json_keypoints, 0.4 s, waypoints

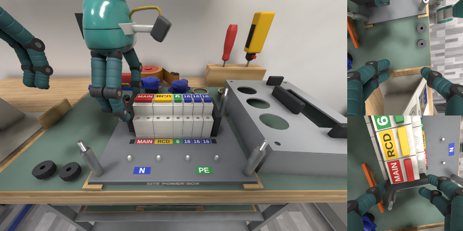R 414 86 86, 0 1 -100, -99 15 0, 58, tips 0 -39 145, 12 42 147, -12 31 146. L 355 221 139, 4 2 -100, -98 21 -4, 52, tips 0 35 145, 12 -34 147, -12 -34 147. Base. Head 0 37. Camera 195 0 215, 80 0 -60, 0 -100 0
{"right": {"points": [414.3, 84.9, 206.3, 452.7, 80.0, 86.2, 375.2, 91.3, 86.5], "thumb": [0.0, -38.9, 145.4], "index": [11.5, 42.4, 146.7], "middle": [-11.5, 30.7, 145.6]}, "left": {"points": [349.8, 219.0, 258.6, 319.5, 228.7, 137.5, 389.7, 213.4, 140.0], "thumb": [0.0, 35.1, 145.4], "index": [11.5, -33.5, 146.8], "middle": [-11.5, -34.4, 147.0]}, "base": [0.0, 0.0, 0.000], "head": [-0.002, 0.648]}

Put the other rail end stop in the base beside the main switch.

{"right": {"points": [414.8, 82.6, 194.8, 445.4, 79.4, 74.5, 382.4, 88.9, 75.1], "thumb": [0.0, -29.2, 144.2], "index": [11.5, 28.0, 145.6], "middle": [-11.5, 30.4, 145.5]}, "left": {"points": [349.7, 219.0, 258.6, 319.3, 228.7, 137.5, 389.7, 213.4, 140.0], "thumb": [0.0, 34.6, 145.6], "index": [11.5, -33.8, 146.8], "middle": [-11.5, -34.5, 146.9]}, "base": [0.2, 0.1, 0.000], "head": [-0.002, 0.646]}
